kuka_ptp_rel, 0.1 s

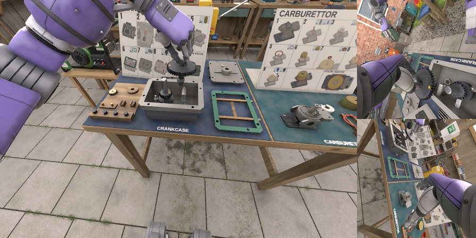R joints 80 137 -31 129 -47 46 137, 348 -386 242, 27 -32 -91, 76 64 0, 96, tips 15 -12 123, 21 106 124, 4 106 125, -13 107 122. L joints 114 33 -52 90 106 -86 -68, 540 46 190, 38 -20 -91, 46 89 0, 0, tips 16 -35 124, 16 -57 125, 7 -44 65, -10 -35 64. Torso joints 342. Base. Camera 186 10 353, 63 8 -77, 13 -99 0

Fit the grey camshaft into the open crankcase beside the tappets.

R: PTP_REL {A1 0.05, A2 0.02, A3 0.00, A4 0.00, A5 0.03, A6 0.04, A7 -0.01}
L: PTP_REL {A1 -1.75, A2 0.25, A3 -0.22, A4 0.87, A5 -0.60, A6 0.81, A7 -1.13}
L: GRIP(0.0)
